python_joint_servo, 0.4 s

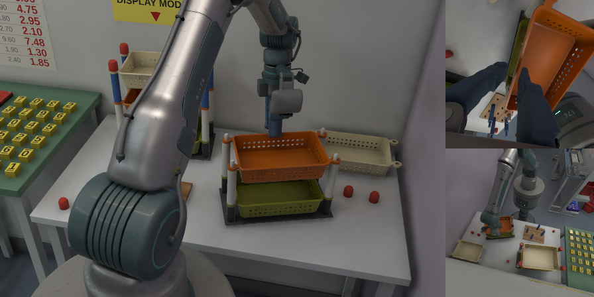R joints -2 43 88 -6 57 -118, 615 -1 186, -13 -9 -99, -83 -54 16, 24. Torso joints 253. Base. Camera -328 -318 849, 73 35 -59, 45 -89 1
arm.servo_j([-0.034, 0.748, 1.537, -0.099, 0.993, -2.057])
arm.gripper.move(0.024)
torso.move(0.253)
base.move(0.000, 0.000, 0.000)

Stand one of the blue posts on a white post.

arm.servo_j([-0.094, 0.641, 1.618, -0.081, 0.998, -1.991])
arm.gripper.move(0.033)
